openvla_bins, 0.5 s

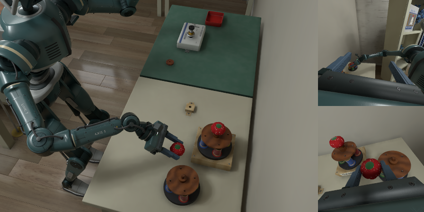R 69 162 1142, 82 51 27, -25 74 -63, 54. L -101 -441 1189, -17 79 -59, -96 1 29, 110. Base. Camera 1947, 0 -65 -76

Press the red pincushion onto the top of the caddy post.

141 176 85 128 141 144 101 128 128 128 128 128 128 255 128 128 128
